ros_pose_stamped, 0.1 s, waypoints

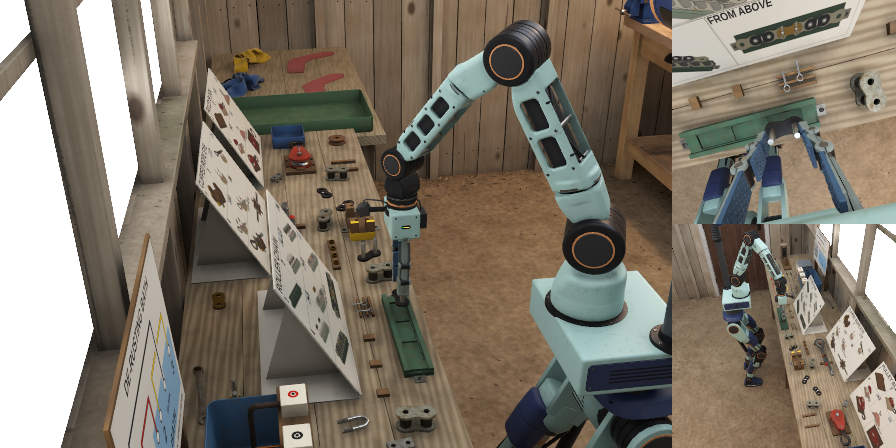R 337 -254 99, 1 0 -100, 1 -100 0, 48. Base. Camera 602 1206 1007, -8 -88 -46, -99 10 -3
pose: {position: {x: 0.3374, y: -0.2539, z: 0.0985}, orientation: {x: 1.000, y: 0.006, z: 0.004, w: 0.000}}
gripper: {position: 0.0477}
base: {forward: 0.0000, left: 0.0000, turn_left: 0.000}

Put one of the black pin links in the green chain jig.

pose: {position: {x: 0.3372, y: -0.2533, z: 0.0944}, orientation: {x: 1.000, y: 0.006, z: 0.004, w: -0.001}}
gripper: {position: 0.0391}
base: {forward: 0.0001, left: 0.0000, turn_left: 0.000}
